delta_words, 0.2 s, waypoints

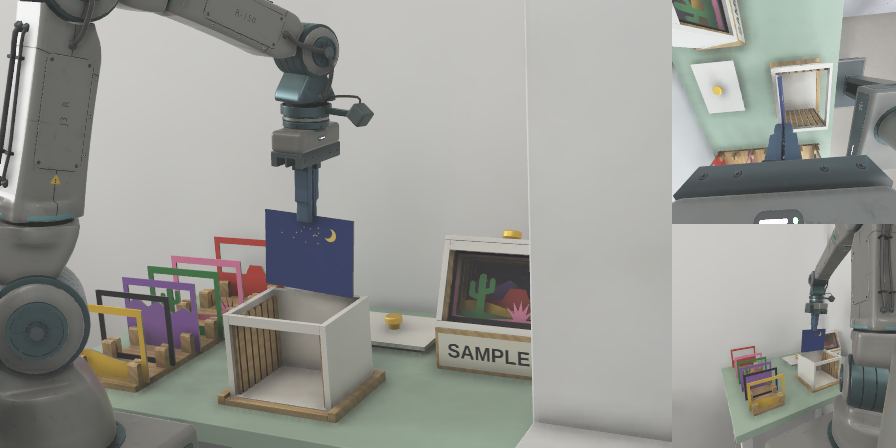R -61 311 1369, -7 100 3, -47 -1 -88, 2. Base. Camera 1420, -2 23 97, 100 7 0

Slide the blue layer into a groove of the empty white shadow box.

R right 2 down 5 near 2 tipaway 0 close 1 B500500500
